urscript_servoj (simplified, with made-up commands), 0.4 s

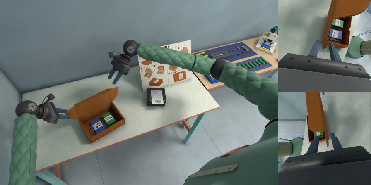R joints 54 32 -60 94 88 -71 -44, 805 -1 269, -5 64 -77, 100 6 -2, 40. L joints 29 40 -26 90 83 -84 -65, 792 296 170, 2 -65 -76, -100 -5 2, 34. Torso joints 839. Base. Camera 174 268 1007, 50 -37 -78, -55 -83 4
right: servoj([0.9478, 0.5547, -1.0407, 1.6355, 1.5333, -1.2378, -0.7727])
right: rq_move(162)
left: servoj([0.5004, 0.6900, -0.4553, 1.5711, 1.4548, -1.4715, -1.1302])
left: rq_move(176)
set_torso([0.839])
set_base([0.000, 0.000, 0.0000])

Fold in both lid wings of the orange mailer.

right: servoj([0.8928, 0.5934, -1.0308, 1.5805, 1.5525, -1.2176, -0.8894])
left: servoj([0.4982, 0.6971, -0.4504, 1.5628, 1.4618, -1.4744, -1.1431])
set_base([0.000, 0.000, -0.0003])
